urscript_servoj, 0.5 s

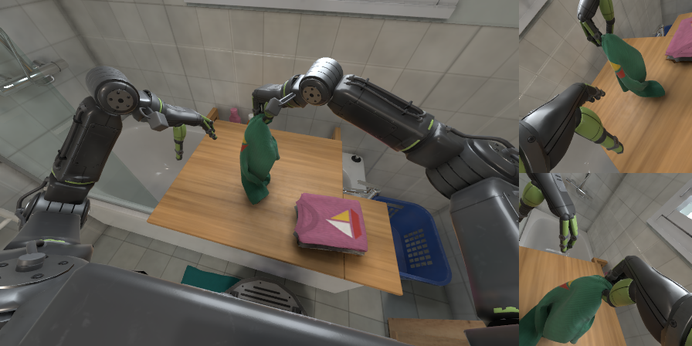R joints 83 16 -74 89 67 -53 19, 539 110 1046, 16 22 -96, 55 79 27, 1, tips 15 37 125, 22 53 127, 3 52 126, -12 47 121, -28 49 109. L joints 34 52 -8 122 70 -95 8, 433 274 1011, 0 0 -100, -86 51 0, 96, tips 15 12 123, 21 -106 124, 4 -106 125, -13 -107 122, -28 -104 102. Torso joints 411. Base. Head 12 52. Camera 97 18 1372, 60 13 -79, 21 -98 0
servoj([1.4548, 0.2805, -1.2910, 1.5536, 1.1650, -0.9311, 0.3388]) # right
rq_move(253) # right
set_thumb([0.015, 0.037, 0.125]) # right
set_index([0.022, 0.053, 0.127]) # right
set_middle([0.003, 0.052, 0.126]) # right
set_ring([-0.012, 0.047, 0.121]) # right
set_little([-0.028, 0.049, 0.109]) # right
servoj([0.5933, 0.9117, -0.1356, 2.1247, 1.2143, -1.6552, 0.1317]) # left
rq_move(0) # left
set_thumb([0.015, 0.012, 0.123]) # left
set_index([0.021, -0.106, 0.124]) # left
set_middle([0.004, -0.106, 0.125]) # left
set_ring([-0.013, -0.107, 0.122]) # left
set_little([-0.028, -0.104, 0.102]) # left
set_torso([0.411])
set_base([0.000, 0.000, 0.0000])
set_head([0.2107, 0.9071])

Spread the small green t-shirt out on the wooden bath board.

servoj([1.5007, 0.3310, -1.2185, 1.6508, 1.1144, -0.9341, 0.4394]) # right
rq_move(255) # right
set_thumb([0.020, 0.077, 0.103]) # right
set_index([0.018, 0.027, 0.114]) # right
set_middle([0.005, 0.040, 0.119]) # right
set_ring([-0.012, 0.047, 0.122]) # right
servoj([0.5913, 0.9118, -0.1352, 2.1249, 1.2137, -1.6540, 0.1310]) # left
set_base([0.000, 0.000, -0.0001])
